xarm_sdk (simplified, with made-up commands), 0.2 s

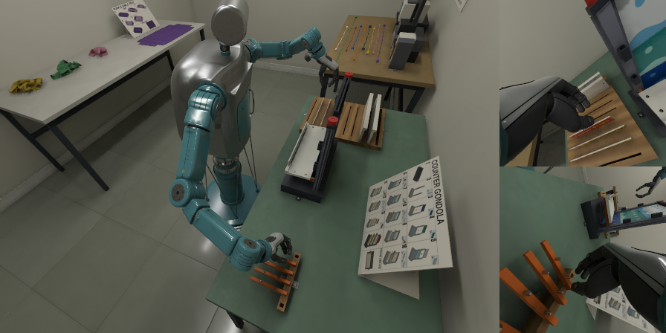R 422 -547 805, 53 -9 -85, 17 99 0, 17, tips 15 31 125, 24 63 125, 6 63 125. L 493 264 1022, 0 0 -100, -100 0 0, 18, tips 15 -31 124, 24 -63 126, 6 -63 125. Base. Camera 419 -857 1600, -21 64 -74, 97 25 -5
right.set_servo_cartesian([422.1, -546.6, 805.2, -179.7, 32.3, 170.3])
right.set_gripper_position(153)
right.move_thumb(15.3, 30.8, 124.7)
right.move_index(23.9, 62.9, 125.3)
right.move_middle(6.3, 63.2, 125.5)
left.set_servo_cartesian([493.3, 264.0, 1021.9, 180.0, 0.0, -89.9])
left.set_gripper_position(159)
left.move_thumb(14.6, -30.5, 124.5)
left.move_index(23.6, -63.5, 125.6)
left.move_middle(6.3, -63.5, 125.3)
base.move(0.0, 0.0, 0.0)

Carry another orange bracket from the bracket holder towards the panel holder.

right.set_servo_cartesian([432.4, -549.0, 788.2, -179.7, 32.2, 170.3])
right.set_gripper_position(157)
right.move_thumb(15.4, 30.5, 124.8)
right.move_index(24.0, 63.1, 125.3)
right.move_middle(6.2, 63.6, 125.1)
left.set_servo_cartesian([493.7, 264.0, 1021.8, 180.0, 0.1, -89.9])
left.set_gripper_position(161)
left.move_thumb(14.7, -30.6, 124.5)
left.move_index(23.7, -63.4, 125.7)
left.move_middle(6.3, -63.0, 125.3)
